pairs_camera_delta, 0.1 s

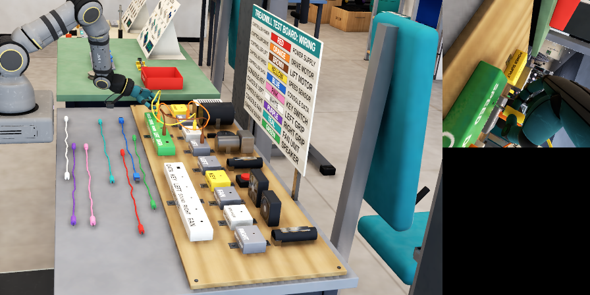R -223 -140 2052, 74 65 -18, 46 -29 84, 2, tips 15 28 91, 17 47 93, 6 38 52. Base. Camera 1542, 7 -92 -38

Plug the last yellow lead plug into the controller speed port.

position x=+0 y=+7 z=+3 rotation rx=-0.1 ry=+0.7 rz=-1.4 grip=-2 thumb thumb_x=+2 thumb_y=+11 thumb_z=-5 index index_x=+0 index_y=-11 index_z=-8 middle middle_x=+0 middle_y=+0 middle_z=+0 | base forward=+0 left=+0 turn_left=+0.0
